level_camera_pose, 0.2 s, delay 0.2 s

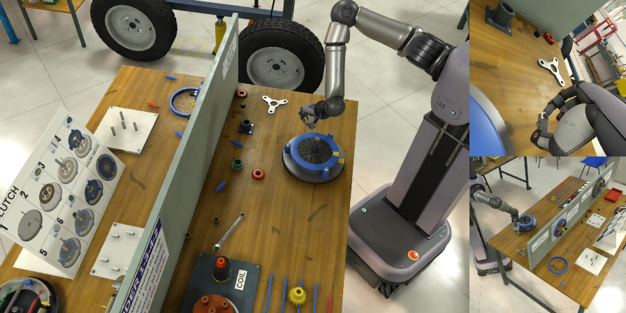R 262 1204 1132, -3 100 4, -52 -5 85, 3, tips 15 26 90, 16 48 91, 6 37 54, -8 34 49. Base. Camera 1244, 0 78 63, 100 0 0
R566801533497600504448495585003t500500500i500500500m500500500r500500500 B500500500

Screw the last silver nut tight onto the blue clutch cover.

R561779521497600503429496571000t501506498i501494497m500501499r500502498
